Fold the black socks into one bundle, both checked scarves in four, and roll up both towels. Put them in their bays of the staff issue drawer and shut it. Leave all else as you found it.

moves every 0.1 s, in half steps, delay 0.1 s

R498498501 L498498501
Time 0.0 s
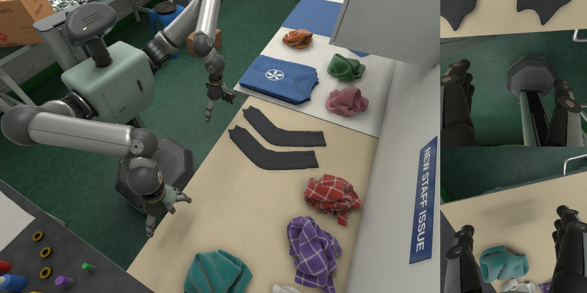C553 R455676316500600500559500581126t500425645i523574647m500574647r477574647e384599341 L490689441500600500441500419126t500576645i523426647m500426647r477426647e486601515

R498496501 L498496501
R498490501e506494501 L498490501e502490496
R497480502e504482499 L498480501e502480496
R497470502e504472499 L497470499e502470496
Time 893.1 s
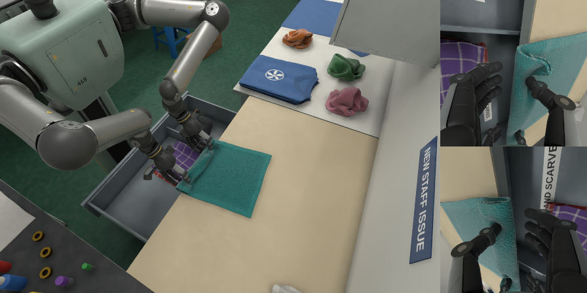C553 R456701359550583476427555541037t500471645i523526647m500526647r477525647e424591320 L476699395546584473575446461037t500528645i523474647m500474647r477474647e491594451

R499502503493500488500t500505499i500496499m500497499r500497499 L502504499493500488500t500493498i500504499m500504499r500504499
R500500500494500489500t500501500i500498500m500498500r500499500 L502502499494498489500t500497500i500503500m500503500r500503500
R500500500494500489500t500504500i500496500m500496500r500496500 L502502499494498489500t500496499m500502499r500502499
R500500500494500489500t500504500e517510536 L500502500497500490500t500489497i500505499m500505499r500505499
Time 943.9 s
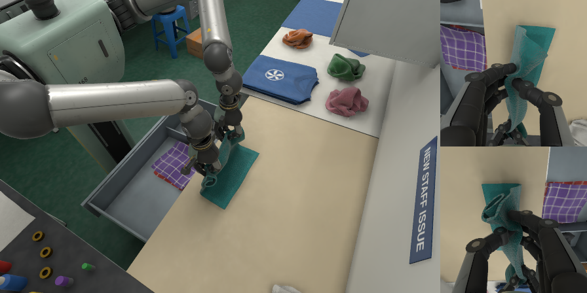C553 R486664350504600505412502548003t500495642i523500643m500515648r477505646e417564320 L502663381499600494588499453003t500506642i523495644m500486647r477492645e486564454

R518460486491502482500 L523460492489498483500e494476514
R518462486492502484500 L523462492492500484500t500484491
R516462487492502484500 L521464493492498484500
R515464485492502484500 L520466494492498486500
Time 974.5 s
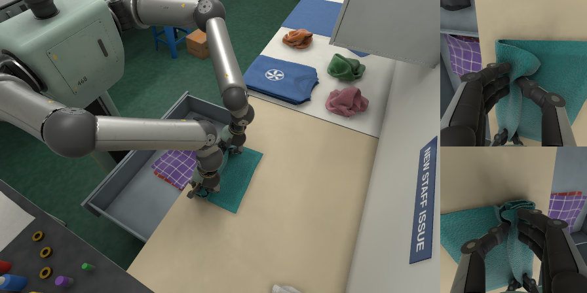C553 R481692347486598511413482546013t500483645i523516647m500514646r477515646e426585324 L502692386480598508586521453012t500515645i523487646m500486647r477486646e488586441

R502498499494500489500t500499500m500502500 L504500498494500489500t500502500r500499500
R502498499492500486500t500498500i500505500m500504500r500503500 L500498500492500484500t500502500i500494501m500496500r500497500
R500498500490500481500m500503500 L498498501489500479500m500496500
R498498501489500479500t500498500i500503500m500503500r500503500 L498498501488500477500t500503500i500495500m500495500r500496500
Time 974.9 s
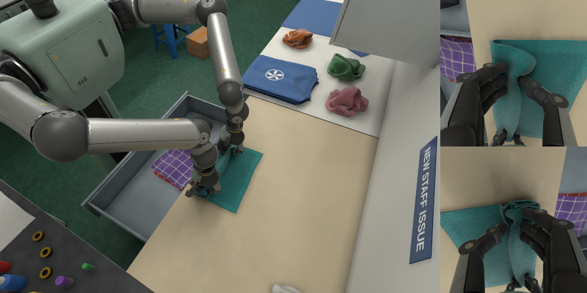C553 R482692347495600506412493547020t500481645i523522647m500519646r477517647e423584320 L503692386491600503588510453019t500519645i523482647m500482646r477483647e490585446

R500498500489502479500t500498500m500502500e488490486 L498500501488500477500t500502500i500496500m500497500
R502498499490502481500t500497500i500502500m500504500r500504500 L500500500489500479500t500504500i500495500m500496500r500496500
R500498500492500484500 L500498500491500482500
R500496500494500489500i500500499 L500496500494500489500
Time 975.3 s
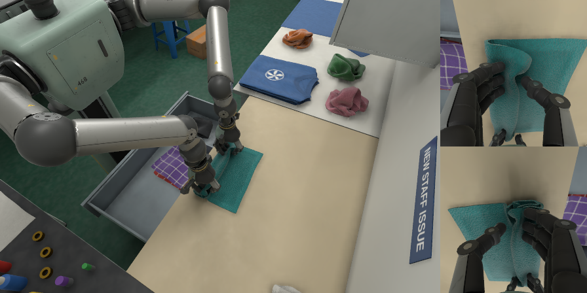C553 R483692347510599498413510548026t500479645i523525647m500522646r477521647e420581316 L503692385507600494588491453026t500521645i523478646m500477646r477478647e491583454

R500494500i500498499 L500494500497500495500t500501500m500499501r500499500
R500492500m500500501 L500492500m500500501
R498492501i500497500r500499500 L498492501m500501501
R498490501499500498500m500499500 L496490502499500498500i500501500m500502500r500501500
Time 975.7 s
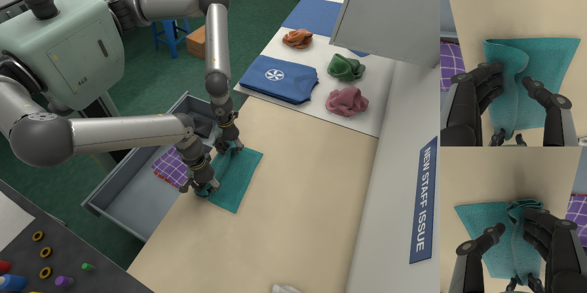C553 R483691347513599496413513548029t500477645i523524646m500524647r477523647e419580315 L503691385510599492587487453030t500523645i523476647m500476647r477477647e492582456

R497490499i500497501m500498500 L498490501i500502500m500503500r500502500
R497490499m500498500 L498490501i500503500
R498490501499500498500i500499500 L498488501
R498490501 L498488501499500498500
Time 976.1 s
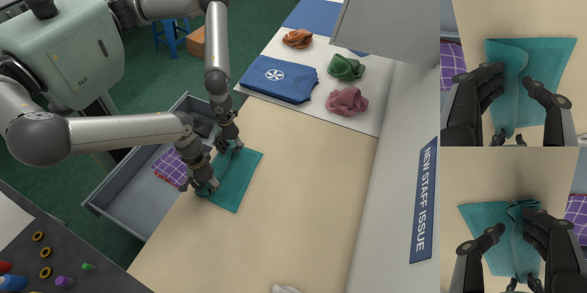C553 R483689346514599496413514548027t500477645i523521647m500522647r477522647e418579315 L503689385511599492587486453027t500523645i523478647m500478647r477478647e492581456

R496490502 L498490501
hold
hold
hold
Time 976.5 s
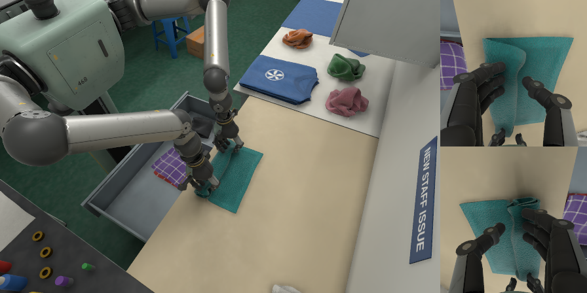C553 R483688347514599495413515548027t500477645i523521646m500522647r477522647e418578315 L503688385512599491587485453027t500523645i523479647m500479647r477479647e491580457

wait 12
R496494502502500504500 L494492501503500505500
R493488504505500509500t500499500i500501500 L490486503505500509500t500501500i500499500m500499500r500499500
R493486504506498511500 L491486505505500509500e496490488
R493488504506498511500m500501500r500501500 L491488505506500511500
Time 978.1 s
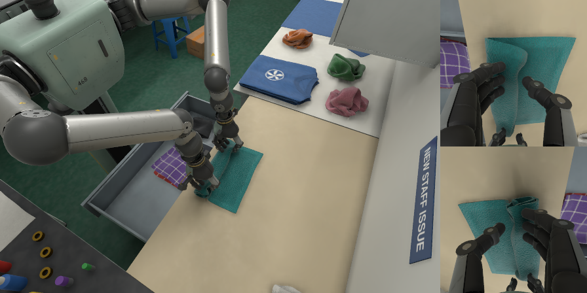C553 R482687347511599497413511548027t500477645i523521647m500522647r477522647e418578315 L502686386508599493588489453027t500523645i523479647m500479647r477479647e491580457

R489494506504500507500i500501500 L488492507i500499500
R487498509502500504500t500499500 L482496509502500504500t500501500i500499500m500499500r500499500
R484500513502500504500i500501500m500501500r500501500 L482498512502500504500
R485500515 L481500510502500504500t500501500i500499500
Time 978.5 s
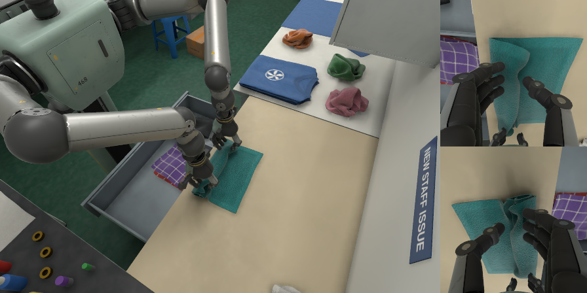C553 R480685348506600500412505547028t500476645i523522647m500522647r477522647e419577316 L500685387503600496588495453028t500524645i523478647m500478647r477478647e491578456

R485500515501500502500t500499500i500501500m500501500r500501500 L481500510r500499500
R486500512501500502500 L481500510501500502500t500501500i500499500m500499500
R485500510502500504500t500499500i500501500m500501500r500501500 L482500512502500504500r500499500
R485502510 L482502512
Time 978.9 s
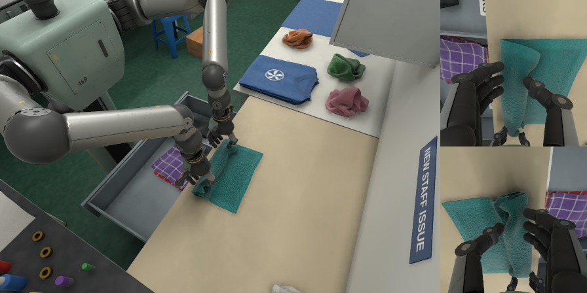C553 R478686351504600501412503547030t500476646i523523647m500523647r477523647e419577315 L496685389501600497588498452030t500525645i523477647m500477647r477477647e491578458

R490506507501500502500 L486504508501500502500
R494510506 L492508502501500502500
R496510502501500502500 L496512500
R496510500 L496512502501500502500
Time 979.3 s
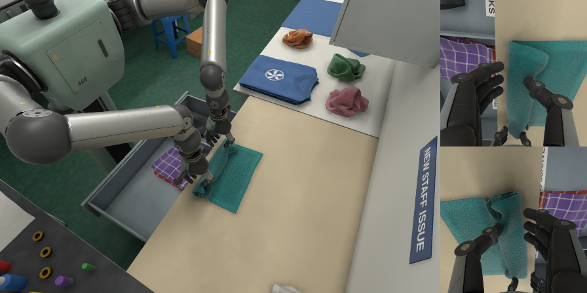C553 R476687353502600502412501547031t500475646i523524647m500524647r477524647e419578315 L493687391499600498588500453031t500525645i523476647m500476647r477476647e491579458

R496510502501500502500 L496510502
R495512503 L495510503501500502500
R496510502 L496510502
R497506499 L498508501
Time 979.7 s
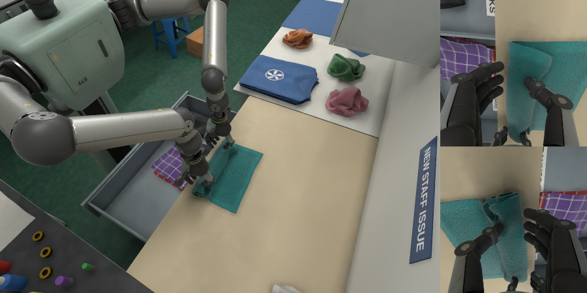C553 R475690353501600502412499547031t500475646i523524647m500524647r477524647e420580316 L493689391498600499588501453031t500525645i523476647m500476647r477476647e492581458

R497504499 L498506501499500498500
R498506501499500498500 L496506502
R498506501 L496506502
R498506501 L498506501499500498500
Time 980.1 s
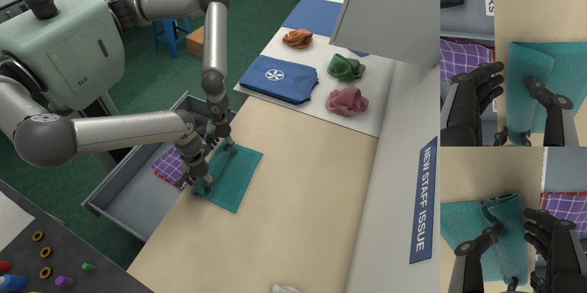C553 R475691353501600502412500547031t500475646i523524647m500524647r477524647e420581316 L493691391498600498588501453031t500525645i523476647m500476647r477476647e492582458

R498506501t500499499 L498508501
R498506501499500498500 L498508501
R497506499 L498506501t500501500
R496506500 L498506501499500498500
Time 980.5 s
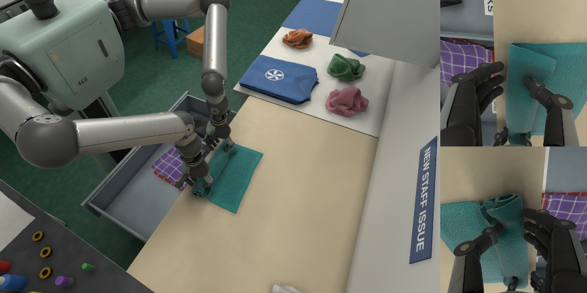C553 R475693353502600502412501547031t500475645i523524647m500524647r477524647e420582316 L493693391499600498588500453031t500525645i523476647m500476647r477476647e492583457

hold
Lt500501500
hold
hold
R496496502499500498500t500499501 L496498502t500502500i500499500
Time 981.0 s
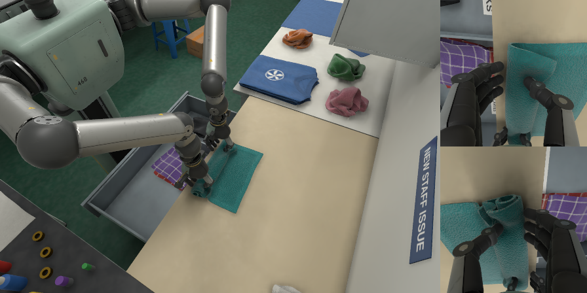C553 R475694353502600502412501547032t500474644i523524647m500524647r477524647e420583316 L493694391500600497588499453031t500525645i523476647m500476647r477476647e492584458

R495492503498500496500t500498501i500501500m500501500r500501500 L496494502m500499500r500499500
R493488504e497488499 L496492502499500498500t500502500
R493488504499500498500 L496492502t500502500
R493488504498500496500 L496492502t500502500
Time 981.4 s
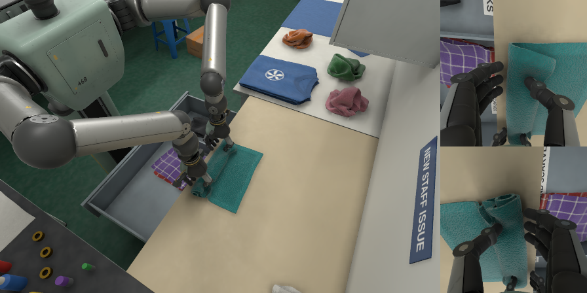C553 R474692353504600501412503547034t500473645i523525647m500525647r477525647e419581315 L492693392501600497588498453033t500527645i523475647m500476647r477475647e492583458

R495488503 L496492502
R493492504 L494494501
R491496505t500501500 L492496502
R489498506 L495498503t500499500
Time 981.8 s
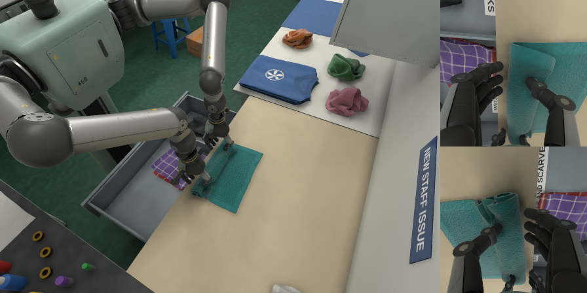C553 R473691354505600500412505547034t500473645i523525647m500525647r477525647e419580315 L492692392501600497588498452035t500528645i523475647m500475647r477475647e492582459

R491500505 L495498503
R493504504 L496502502
R496506500 L498504501
R497508499 L498506501
